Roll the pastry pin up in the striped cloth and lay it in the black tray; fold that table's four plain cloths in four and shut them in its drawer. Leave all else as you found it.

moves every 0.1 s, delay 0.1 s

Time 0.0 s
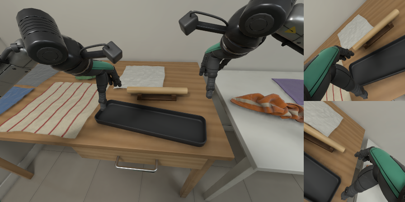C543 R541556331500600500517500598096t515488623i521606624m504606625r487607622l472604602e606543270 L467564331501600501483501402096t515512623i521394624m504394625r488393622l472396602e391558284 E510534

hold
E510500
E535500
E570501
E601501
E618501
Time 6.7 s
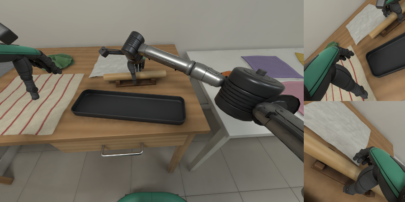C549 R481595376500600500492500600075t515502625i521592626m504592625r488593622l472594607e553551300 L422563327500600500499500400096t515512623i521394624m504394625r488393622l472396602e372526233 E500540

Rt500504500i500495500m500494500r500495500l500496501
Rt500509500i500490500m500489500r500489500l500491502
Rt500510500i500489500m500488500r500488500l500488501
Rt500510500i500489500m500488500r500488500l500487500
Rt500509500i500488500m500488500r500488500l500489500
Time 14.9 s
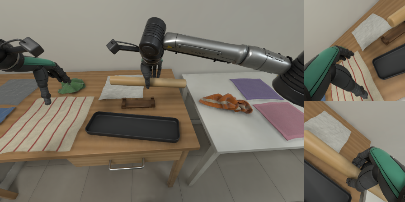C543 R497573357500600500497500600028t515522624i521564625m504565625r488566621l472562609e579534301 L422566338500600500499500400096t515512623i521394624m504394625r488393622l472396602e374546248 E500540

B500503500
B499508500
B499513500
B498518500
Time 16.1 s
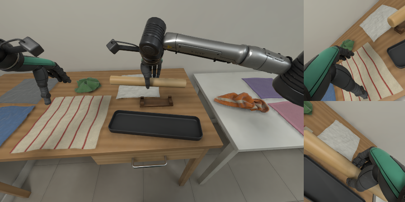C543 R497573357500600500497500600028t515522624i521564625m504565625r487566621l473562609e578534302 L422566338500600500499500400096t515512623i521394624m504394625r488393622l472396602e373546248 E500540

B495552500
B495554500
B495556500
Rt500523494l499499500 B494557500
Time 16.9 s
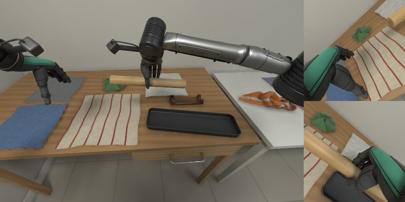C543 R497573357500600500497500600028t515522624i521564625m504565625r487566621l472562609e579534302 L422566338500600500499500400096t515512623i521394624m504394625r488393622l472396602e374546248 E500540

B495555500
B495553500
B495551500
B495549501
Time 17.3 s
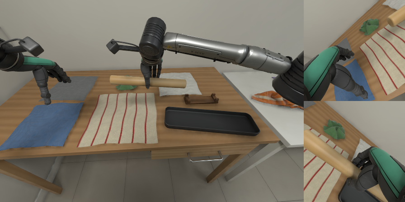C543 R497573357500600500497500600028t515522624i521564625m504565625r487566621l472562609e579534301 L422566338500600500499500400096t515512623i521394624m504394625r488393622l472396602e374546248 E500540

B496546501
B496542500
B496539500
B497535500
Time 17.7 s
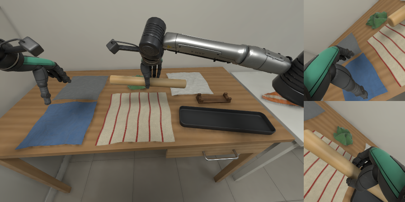C543 R497573357500600500497500600028t515522624i521564625m504565625r487566621l472562609e579534301 L422566338500600500499500400096t515512623i521394624m504394625r488393622l472396602e374546248 E500540

B497531500
B498526500
B498522500
B499517500
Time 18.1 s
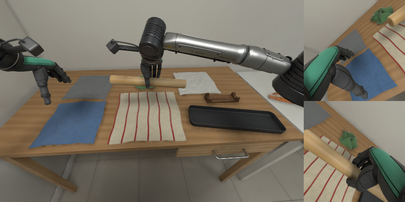C543 R497573357500600500497500600028t515522624i521564625m504565625r487566621l472562609e579534302 L422566338500600500499500400096t515512623i521394624m504394625r488393622l472396602e374546248 E500540

B498512500
B499507500
hold
hold
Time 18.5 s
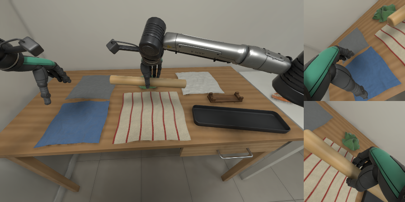C543 R497573357500600500497500600028t515522624i521564625m504565625r487566621l472562609e579534302 L422566338500600500499500400096t515512623i521394624m504394625r488393622l472396602e374546249 E500540

hold
hold
hold
hold
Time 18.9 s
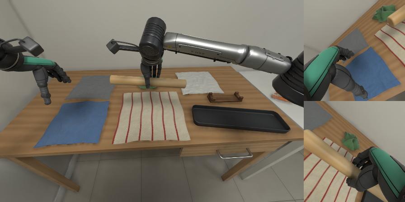C543 R497573357500600500497500600028t515522624i521564625m504565625r487566621l472562609e578534301 L422566338500600500499500400096t515512623i521394624m504394625r488393622l472396602e374546248 E500540

hold
hold
R501504499
R501510499r501499500l501499500
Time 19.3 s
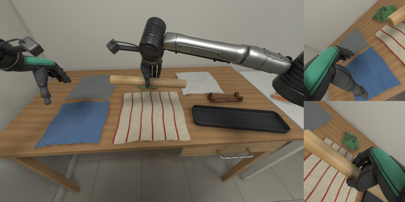C543 R497574357500600500497500600028t515522624i521564625m504565625r487566621l472562609e579534301 L422566338500600500499500400096t515512623i521394624m504394625r488393622l472396602e374546248 E500540

R501517498500499499500
R501522498
R502529498500499498500
R503535497500499498500
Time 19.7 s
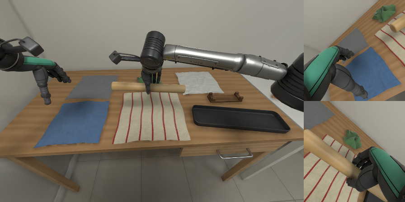C543 R498584356502600500495500600028t515522624i521564625m504565625r488566621l473562609e579538301 L422566338500600500499500400096t515512623i521394624m504394625r488393622l472396602e374546248 E500540

R502540497500499498500
R503543497500499498500
R503544497501499498500
R503543496501498498500
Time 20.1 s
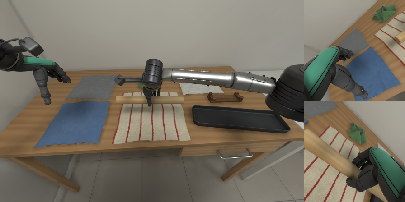C543 R499602355505600500494500600028t515522624i521564625m504565625r488566621l473562609e579545301 L422566338500600500499500400096t515512623i521394624m504394625r488393622l472396602e374546248 E500540

R502541496500498498500
R502537497500499498500
R502532498500499498500
R502526498
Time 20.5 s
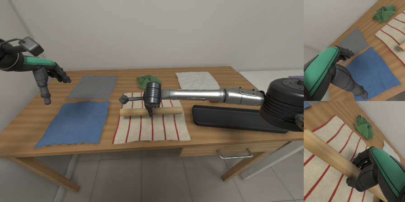C543 R500618354508600500492501600028t515522624i521564625m504565625r488566621l473562609e578551300 L422566338500600500499500400096t515512623i521394624m504394625r488393622l472396602e374546248 E500540

R501519498500499499500
R501513499t501523494m500493498l499499500
R500506499
R500501499
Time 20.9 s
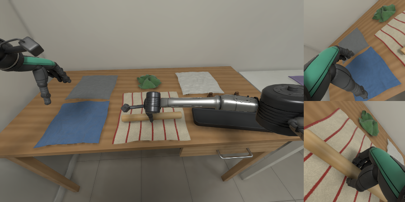C543 R500624353509600500491501600028t515522624i521564625m504565626r488566621l472562609e577554300 L422566338500600500499500400096t515512623i521394624m504394625r488393622l472396602e374546248 E500540

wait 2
Rl501498500
R500499500
R500500500
R500501500
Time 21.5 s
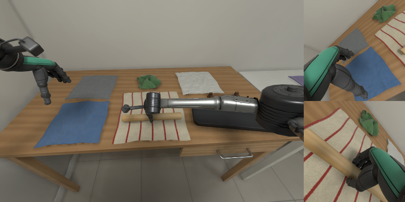C543 R500624353509600500491501600028t516522624i521564625m504565626r488566621l472561609e577554300 L422566338500600500499500400096t515512623i521394624m504394625r488393622l472396602e374546248 E500540

R500502500
R500502500
R500503500
R500503499
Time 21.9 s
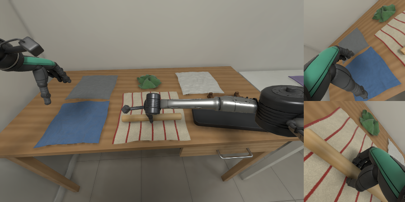C543 R500626353509600500491501600028t516522624i521564625m504565626r488566621l472561609e577555300 L422566338500600500499500400096t515512623i521394624m504394625r488393622l472396602e374546248 E500540

R500504499
R500504500
R501504500
R500504499
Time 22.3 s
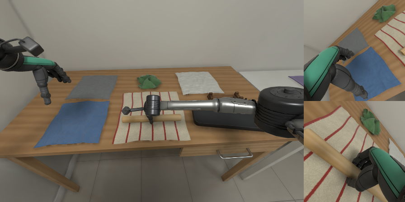C543 R500628353509600500491501600028t516522624i521564625m504565626r488566621l472561609e577556300 L422566338500600500499500400096t515512623i521394624m504394625r488393622l472396602e374546248 E500540

R500503499
R500502500
R500502500
hold
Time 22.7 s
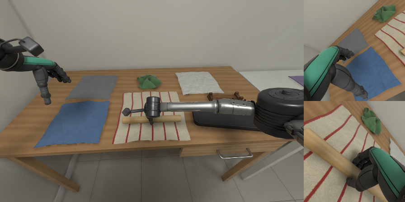C543 R501629353509600500491501600028t516522624i521564625m504565626r488566621l472561609e576556300 L422566338500600500499500400096t515512623i521394624m504394625r488393622l472396602e374546248 E500540

R500500500
hold
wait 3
R500500500
hold
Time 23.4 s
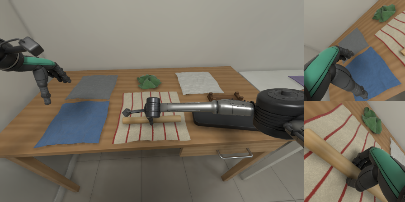C543 R501630353509600500491501600028t516522624i521564625m504565626r488566621l472561609e576557300 L422566338500600500499500400096t515512623i521394624m504394625r488393622l472396602e374546248 E500540

R500501499
R500501499
R500502499
R500499500
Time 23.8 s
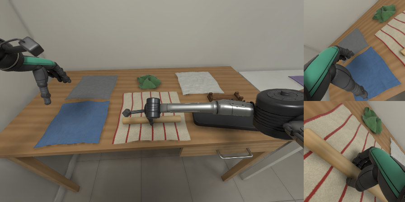C543 R500630353509600500491500600027t516522624i521564625m504565626r488566621l472561609e576557300 L422566338500600500499500400096t515512623i521394624m504394625r488393622l472396602e374546248 E500540

hold
R500499500
Rt499522494m501493497r499499500l502499499
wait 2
R500498502r500498500l501500500
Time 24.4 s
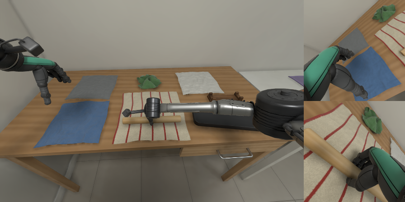C543 R500630353509600500491501600027t516522624i521564625m505565625r487566622l473561609e576557300 L422566338500600500499500400096t515512623i521394624m504394625r488393622l472396602e374546248 E500540

R500498504
R500497507
R500497509l499500500
R500498510
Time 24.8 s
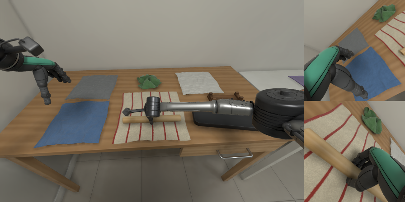C543 R500630355509600500491501600027t516522624i521564625m505565625r487566622l474562609e575556300 L422566338500600500499500400096t515512623i521394624m504394625r488393622l472396602e374546248 E500540

R500501509
R499502507
R499501505
hold
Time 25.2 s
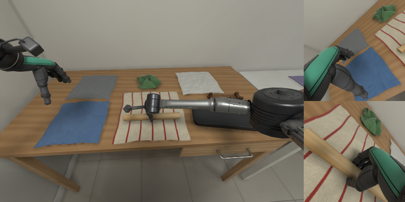C543 R500630359509600500491501600027t515522624i521564625m505565625r487566622l473562609e574557301 L422566338500600500499500400096t515512623i521394624m504394625r488393622l472396602e374546248 E500540

R500500501
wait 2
Rt500517496i499492498m500495498l500499500
Rt500506499i500497499m500498499r500499500
Rt500499500i500501500m500501500r500501500l500501500
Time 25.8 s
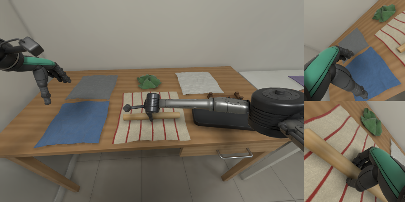C543 R500630360509600500491501600028t515522624i521565625m505565625r487566622l473562609e574557301 L422566338500600500499500400096t515512623i521394624m504394625r488393622l472396602e374546248 E500540

Rt500499500i500501500m500501500r500502500l500502500
R501500500t500499500i500502500m500502500r500503500l500503500
Rt500498500i500502500m500503500r500503500l500503500
Rt500495500i500508500m500507500r500507500l500507500
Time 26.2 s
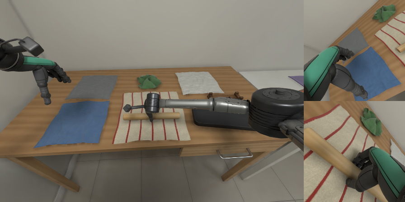C543 R500630360509600500491501600033t516519625i521567625m505567625r487569622l473564609e574557301 L422566338500600500499500400096t515512623i521394624m504394625r488393622l472396602e374546248 E500540

Rt499491500i500515500m500512500r500512500l500513500
Rt499495500i500512500l500513500
Rt500499500i500509500l500510500
Ri500501500l500506500
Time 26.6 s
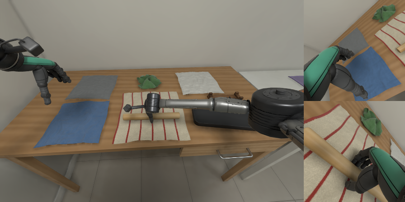C543 R500630360509600500491501600052t515513625i521581625m505579626r487580622l473579609e574557301 L422566338500600500499500400096t515512623i521394624m504394625r488393622l472396602e374546248 E500540

Ri500499500
Ri500498500m499500500
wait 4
Ri500499500
hold
hold
R500498500i500499500 L504503500t500495501i500505501m500506500r500506500l500504502
R500495500 L508507499t500489501i500511501m500511500r500511500l500508504
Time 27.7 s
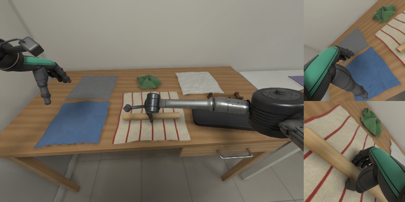C543 R500630359509600500491501600050t515514625i521579626m504579626r487580622l473582609e574556301 L422566338500600500499500400096t515511623i521396625m504395625r488395622l472397603e374547249 E500540

R500491500 L512512499t500489501i500512501m500512500r500512500
R500488500 L515516499t500487500i500512500m500512500r500512500l500505502
R500485500 L520520498t500488500i500511500m500512500r500512500l501506503
R500482499 L525524498t500488500i500511500m500512500r500512500l501510503
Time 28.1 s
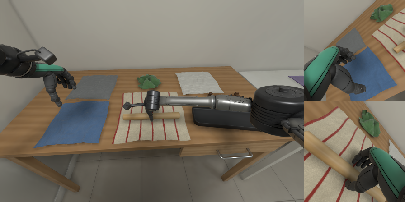C543 R500626360509600500491501600050t515514625i521579626m504579626r487580622l473582609e575554301 L428573337500600500499500400068t515495624i521412626m504411625r488411622l472405607e375551251 E500540

R502480498 L528528498500499500500t500488500i500511500m500512500r500512500l500514502
R506480496 L530530498t500489500i500511500m500512500r500511500l500515501
R515483491500501501500 L530531498t500497500i500502500m500501500r500505500l500508500
R525487485500502502500 L530531499t501483497i500509498m500504499r500504500l500505500
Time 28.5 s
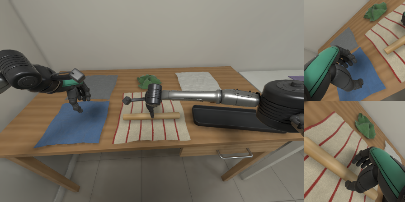C543 R503618357508600500491500600050t515514625i521579626m504579626r487580622l473582609e580550300 L440585336500600500500500400043t515482624i521424626m504424625r488424622l473422609e379561256 E500540

R532490480500503503500 L530532499500499500500t500499500i500503500m500503500
R533490479500503503500 L530531499t500495500i500504500m500503500
R532491480500503503500 L528530499t501484496i500510498m500507499
R529492481499503503500 L525527499t500502500i500499500m500501500
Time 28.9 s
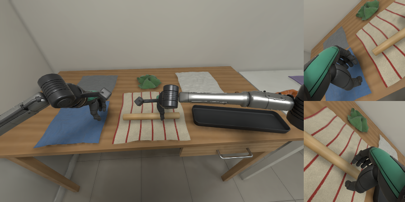C543 R516614349504600501495499600050t515514625i521579626m504579626r487580622l473582609e594548293 L453599336500600499501499400028t516473623i521431625m504428625r488426622l472424609e386572261 E500540

R525494484499502502500 L520523500m500499500
R521495487499501501500 L517519500
R515496490500501501500 L513514500501499500500
R511497493500501501500 L509510499
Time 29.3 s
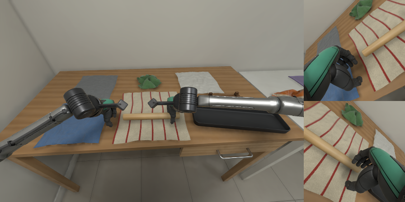C543 R525611343501600501498499600050t515514625i521579626m504579626r487580622l473582609e604547286 L460607336500600500501500400036t515479624i521427625m504427625r488426622l472424609e391578264 E500540

R506499496 L504505499
hold
hold
hold
R501503497t500505500i500495500m500495500r500495500l500495500 L503504499
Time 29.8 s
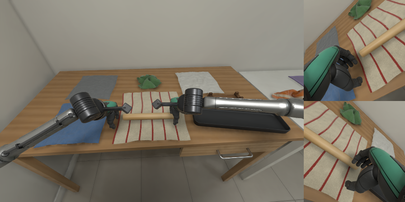C543 R526611342500600500498500600050t515514625i521579626m504579626r487580622l473582609e605547285 L461609336500600500502500400037t515479624i521427625m504427625r488426622l472424609e392579264 E500540

R503507494 L507508498
R505511490t500505500i500495500m500495500r500494500l500495500 L511514496
R505514487m500499500 L513518495
R506518484499500500500t500510498i500495499m500497499 L515523494
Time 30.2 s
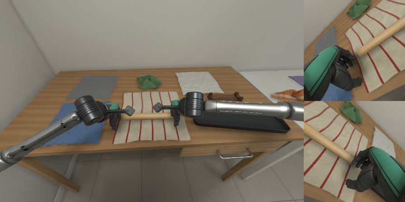C543 R528615339500600500498500600040t515519625i521574626m504574625r487575622l473577609e607548283 L464613335500600500502500400037t515479624i521427625m504427625r488426622l472424609e395582264 E500540

R506521484t500501500i500499500m500499500 L516525494499500500500
R504522488i500501500 L512525495
R503522492 L508524497e504505498
R502519496 L504519498
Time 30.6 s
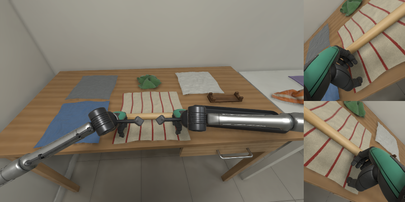C543 R530623334500600500498500600036t515521624i521572625m504573625r487573622l473576609e608552281 L470623333500600499502499400037t515479624i521427625m504427625r488426622l472424609e398586263 E500540

R500514498 L501513499
R499507499 L500508499
hold
hold
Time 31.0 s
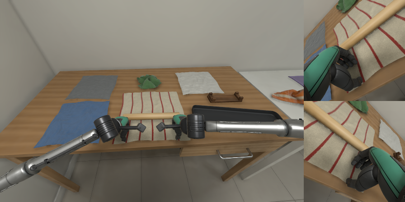C543 R530629333500600499498501600037t515521625i521573625m504573625r487573622l473576609e608554281 L471629332500600499502499400037t515479624i521427625m504427625r488426622l472424609e398587262 E500540

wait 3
R500501500 L500501500
R500502500 L500502500
R500503500 L500503500
R500503500 L500503500
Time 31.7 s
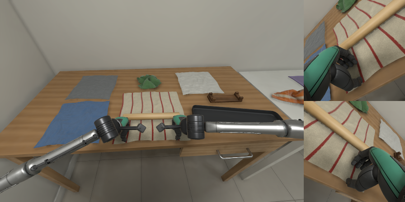C543 R530629333500600500498500600037t515521625i521573625m504573625r487573622l473576609e608554281 L471629332500600499502499400037t515479624i521427625m504427625r488426622l472424609e398587262 E500540

R500504500 L500504500
R500504500 L500503499
R500503500 L500504499
R500503500
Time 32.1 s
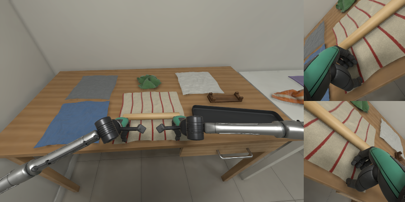C543 R530631333500600500499500600037t515521625i521573625m504573625r487573622l473576609e607555281 L471630333500600500502500400037t515479624i521427625m504427625r488426622l472424609e398587262 E500540

R500504500 Lm500500501
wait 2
R501503500m501501500
hold
Li501499501
Rm500501500
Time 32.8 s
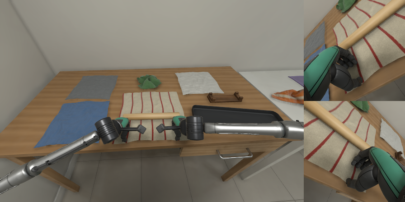C543 R530631333500600500499500600038t515520625i521573625m504573625r487573622l473576609e607555282 L471630333500600501502501400036t515479624i521428626m504427625r488426622l472424609e399587262 E500540

Lm500499501
Rt500503500i500498500m500498500r500496500l500497500 Lt500498500i500503500m500503500r500503500l500503500
Rt500505500i500495500m500495500r500494500l500495500 L500504500t500496500i500506500m500505500r500505500l500505500
R500503502r500494500 L500504501m500505500r500505500l500505500
R501503503t500506500i500495500m500495500r500494500l500495500 L500503502t500496501i500506500m500505500r500505500l500505500
R501503503t500505500i500495500m500495500r500494500l500495500 L500504502i500507500m500505500r500505500l500505500
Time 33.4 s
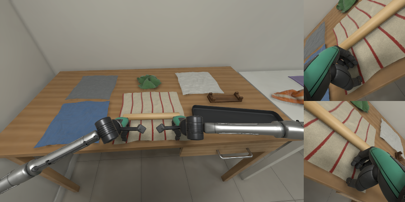C543 R530631334500600500498500600031t515523625i521569625m504569625r487567622l473571609e607555282 L471630333500600501502501400029t515476624i521432626m504431625r488431622l472429609e399587262 E500540

Rt500506500i500495500m500495500r500494500l500495500 L500504502t500496500i500507500m500505500r500505500l500505500
R500503502t500506500i500494500m500495500r500494499l500495500 L500504502t500494500i500507500m500505500r500505500l500505500
R501503503t500506500i500494500m500495500r500494499l500495500 L500504501t500494500i500508500m500506500r500505500l500505500
R501503503t500507500i500494500m500495500r500494500l500495500 L500504501t500495500i500508499m500506500r500505500l500505500
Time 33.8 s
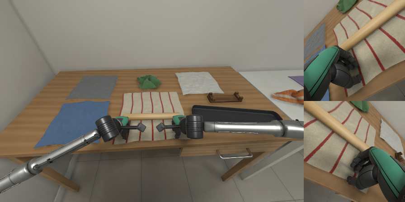C543 R530631334500600500498500600021t515527625i521564626m504562625r487560622l473565609e607555282 L471630335501600501502501400018t516470625i521438626m504438626r488438622l472436609e399587263 E500540

R501503503t500507499i500493499m500495500r500495500l500495500 L500504501t499494500i500509499m500506500r500505500l500505500
R501503503t500508499i500493499m499495500r500495500l499495500 L500503502t499494500i500508499m500506500r500505500l500505500
R501503503t500508500i500494500m499495500r500495500l499495500 L500503502t500494500i500507500m500506500r500505500l500505500
R501502504t500506500i500495500m500495500r500495500l500495500 L500503502t500494500i500507499m500506500r500505500l500505500
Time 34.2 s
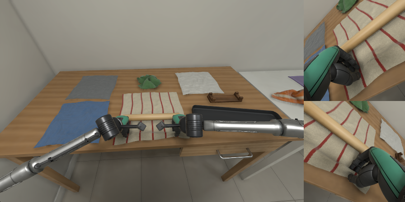C543 R530631335500600499498501600008t515534625i521556625m504556625r487553622l472558609e607555282 L471630336500600500502500400003t515464625i521446626m504446626r488444622l472442609e400587263 E500540

R501503504t500507499i500495500m500494500r500495500l500495500 L500504502t500493499i500506498m500506499r500505500l500505500
R500503504t500509499i500494499m500494500l500495500 L500504503t500491499m500505499r500506500l501506500
Ri500494499m500494499l500495500 L500504503t500491499r500505500l501505500
Rt501509499l500496500 Lt501488496i499504499
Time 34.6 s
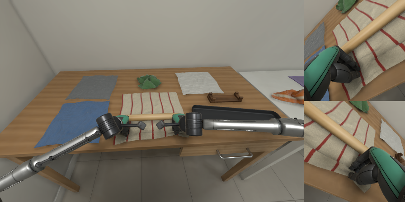C543 R530631337500600499498501600000t514537626i521552626m504550626r487548622l472552609e606555283 L471630336500600500502500400000t514462626i521451625m504452625r488451622l472449609e400588264 E500540

Rt502518494i499492497m501495497 Lt503475490i498511496m500505497
Rt504531487i498485494m501491496 L499503501t505464481i498518492m501509495
Rt506541479i497480491m501488494 Lt505466481i498520490m501509495
R501502501 L499503501
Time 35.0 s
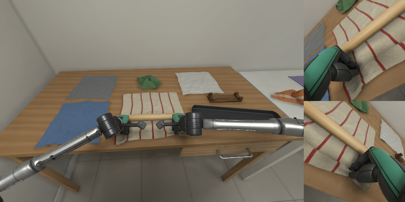C543 R530631337500600499498501600000t514539626i523550626m504549626r487547622l472549609e606555283 L471630336500600499502499400000t514455624i520450626m505453625r488453622l473451609e400588264 E500540

hold
hold
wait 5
L500500500t505471483i497519491m500508495
L501500499t503485491i498508496m500499498r499492501l498494501
